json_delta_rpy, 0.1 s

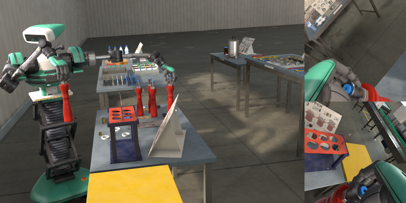R 529 -16 457, 1 -1 -100, 90 43 0, 20, tips 15 29 124, 21 64 126, 4 64 126, -12 57 122, -28 59 109. L 418 775 295, -1 0 -100, -62 -78 1, 20, tips 15 -29 124, 22 -64 126, 4 -65 126, -12 -58 122, -28 -60 109. Base. Camera 2296 -420 799, -84 46 -28, 50 87 -5

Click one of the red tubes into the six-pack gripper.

{"right": {"position": {"x": 0.3, "y": 0.0, "z": 19.6}, "grip": 0.05}, "left": {"position": {"x": 1.0, "y": -21.8, "z": 9.8}, "rotation": {"roll": 0.1, "pitch": 0.0, "yaw": -2.2}, "grip": 0.06, "index": {"index_x": 0.0, "index_y": 1.0, "index_z": -0.8}}}
